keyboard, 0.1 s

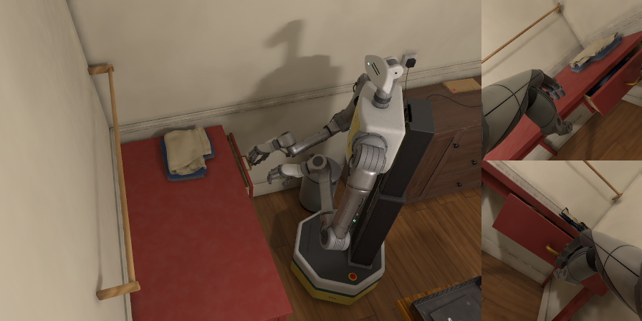R 83 1615 1459, -49 86 -15, -82 -52 -25, 6, tips 17 39 134, 25 62 135, 6 62 136, -12 63 131. L 184 1437 1185, -42 91 0, 91 42 -2, 58, tips 13 -14 134, 25 -88 135, 7 -88 135, -11 -89 131. Base. Camera 2328, 0 74 68, 100 0 0

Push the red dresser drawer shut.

R> a9 s3 j1 z3
